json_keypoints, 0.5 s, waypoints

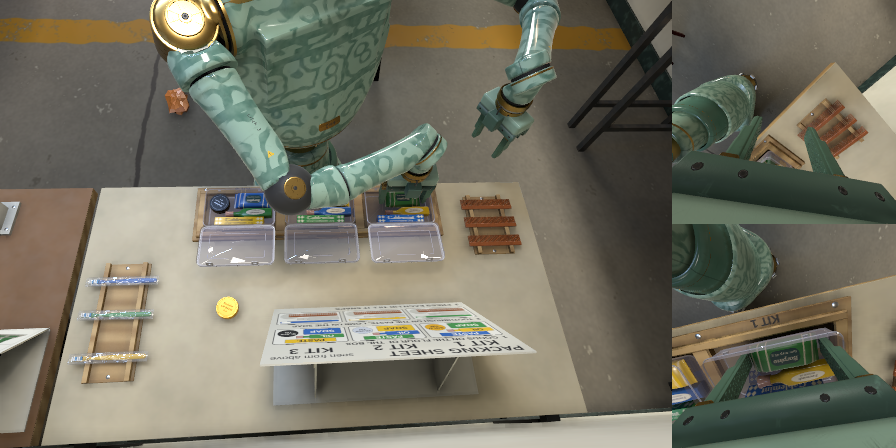R 367 81 21, -1 1 -100, 50 87 0, 94. L 390 288 133, 0 -1 -100, 100 0 0, 60. Base. Camera 675 -378 883, -35 29 -89, 54 84 6
{"right": {"points": [367.7, 80.7, 141.3, 338.7, 32.0, 21.2, 395.3, 130.5, 21.4]}, "left": {"points": [389.1, 289.0, 252.7, 429.5, 287.9, 132.9, 349.8, 288.2, 132.5]}, "base": [0.0, 0.0, 0.000]}

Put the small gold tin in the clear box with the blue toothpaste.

{"right": {"points": [366.6, 78.5, 165.5, 338.1, 30.7, 45.4, 393.7, 127.6, 45.7]}}
